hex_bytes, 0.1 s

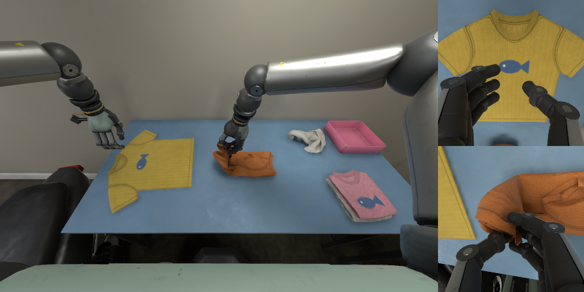R 42 474 404, -21 98 0, 98 21 0, 2, tips 0 -6 143, 23 4 144, 0 13 147, -23 3 144. L -411 437 407, 0 100 0, 0 0 100, 32, tips 0 26 145, 23 -24 147, 0 -24 147, -23 -24 146. Base. Head 0 49. Camera 602, 0 75 66, 100 0 0

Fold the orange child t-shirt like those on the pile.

8008637B183D8047FFFFF800800800800800800800800800800800800800800800800800800BF3800800800800800800800800800800800800800800800800800
